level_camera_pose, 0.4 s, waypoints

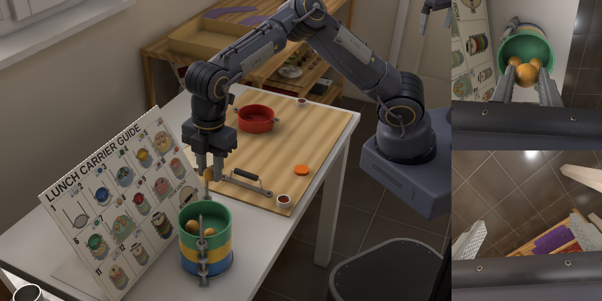R 711 640 1624, 0 100 0, -88 0 -48, 110. L -41 666 859, -1 100 0, 84 0 -54, 29. Base. Camera 918, -1 58 82, 100 1 0
R678660656500600500412500452110 L490667465499600500584500446029 B500500500

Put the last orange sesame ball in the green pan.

L490685465499600500584500446026
